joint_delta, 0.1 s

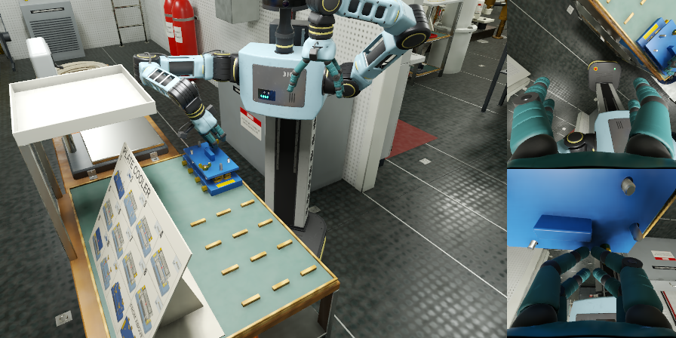R joints 101 54 -95 112 -55 90 2, 353 -142 109, -38 25 -89, -56 -83 0, 1, tips 18 -10 131, 19 7 130, -19 10 131, -19 -10 131. L joints 157 39 -118 96 -40 104 -39, 371 177 341, 0 0 -100, 0 -100 0, 112, tips 19 66 131, 19 -66 131, -19 -66 131, -19 66 131. Torso joints 623. Base. Camera 1299 331 710, -78 -28 -56, -33 94 -2

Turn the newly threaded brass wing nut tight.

R502569503544495519481501t500501499i500501501m500500500r500500500 L503501501503501501502500 B500500500
